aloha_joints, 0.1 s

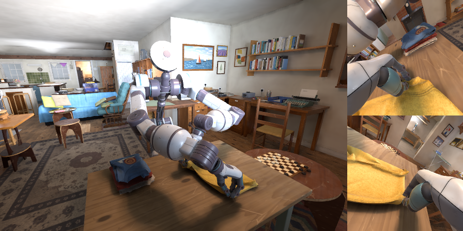R joints 102 10 -66 42 99 -68 -64, 930 56 804, 0 8 -100, 8 99 8, 0, tips 19 54 151, 26 72 154, 6 66 152. L joints 90 36 -68 108 67 -61 -1, 673 -40 816, 0 -2 -100, -40 92 -2, 0, tips 22 -53 151, 38 -66 154, 6 -67 153. Torso joints 379. Base. Camera 1388 -336 1308, -92 30 -27, 31 95 -2
[1.564, 0.626, -1.193, 1.891, 1.176, -1.067, -0.017, 0.00, 0.022, -0.053, 0.151, 0.038, -0.066, 0.154, 0.006, -0.067, 0.153, 1.784, 0.170, -1.147, 0.734, 1.724, -1.193, -1.121, 0.00, 0.019, 0.054, 0.151, 0.026, 0.072, 0.154, 0.006, 0.066, 0.152, 0.379, 0.000, 0.000, 0.000]

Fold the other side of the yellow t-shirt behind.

[1.565, 0.628, -1.189, 1.893, 1.180, -1.064, -0.020, 0.00, 0.026, -0.080, 0.138, 0.029, -0.048, 0.144, 0.006, -0.059, 0.149, 1.788, 0.171, -1.150, 0.739, 1.719, -1.195, -1.116, 0.00, 0.026, 0.080, 0.138, 0.029, 0.047, 0.143, 0.007, 0.058, 0.149, 0.379, 0.000, 0.000, 0.000]
